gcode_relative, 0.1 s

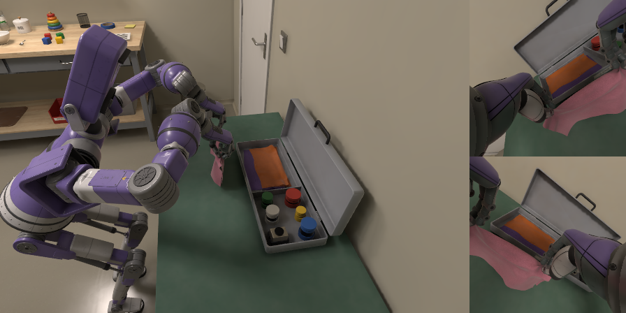R 546 -63 959, 0 0 -100, 100 0 0, 0, tips 15 41 123, 24 53 125, 6 55 124, -10 43 56. L 547 108 958, -1 0 -100, -100 0 1, 0, tips 16 -41 123, 23 -52 125, 6 -51 124, -10 -43 56. Base. Camera 456 -856 1613, 13 76 -64, 99 -17 0

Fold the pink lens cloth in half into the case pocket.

T1 G91 G1 X9.3 Y-4.0 Z-0.4
T2 G91 G1 X9.5 Y-3.9 Z-0.6
